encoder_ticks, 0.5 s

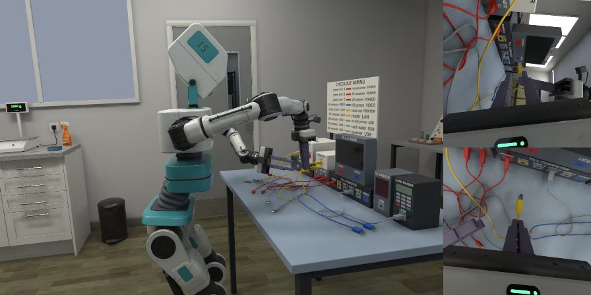R joints 107 8 -104 69 -74 82 43, 547 -17 141, 9 1 -100, 26 -97 1, 3. L joints 76 58 -114 128 -48 -42 42, 504 76 128, 79 -61 -9, 21 13 97, 25. Torso joints 323. Base. Camera 192 -1325 444, -1 99 -15, 100 0 -5
3269,2138,861,2830,1207,2983,2540,3,2912,2711,753,3499,1499,1573,2528,25,323,0,0,2048

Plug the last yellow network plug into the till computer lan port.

3269,2138,861,2830,1208,2983,2540,0,2845,2555,786,3428,1519,1395,2445,25,323,0,0,2048
